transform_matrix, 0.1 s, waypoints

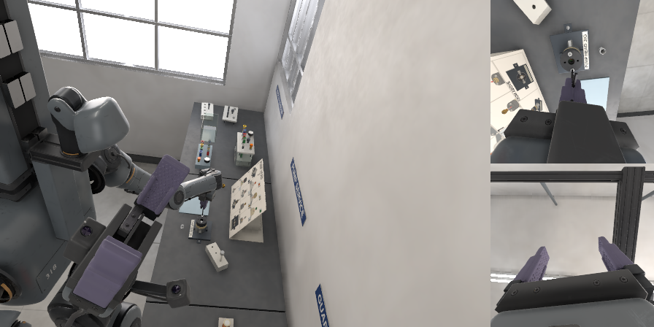R 411 -249 1189, 38 0 92, 3 100 -2, 94. L 293 695 181, 0 0 -100, -99 15 0, 4. Base. Camera 487 -424 1398, -2 79 -62, 97 16 17
right matrix: 0.922 0.033 0.385 0.411 -0.037 0.999 0.003 -0.249 -0.385 -0.016 0.923 1.189; gripper: 0.094
left matrix: -0.152 -0.988 0.002 0.293 -0.988 0.152 0.002 0.695 -0.002 -0.002 -1.000 0.181; gripper: 0.004
base: 0.000 0.000 0.000

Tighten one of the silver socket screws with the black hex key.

right matrix: 0.921 0.037 0.388 0.411 -0.043 0.999 0.006 -0.249 -0.387 -0.023 0.922 1.189
left matrix: -0.187 -0.982 0.002 0.293 -0.982 0.187 0.002 0.696 -0.002 -0.002 -1.000 0.177; gripper: 0.000
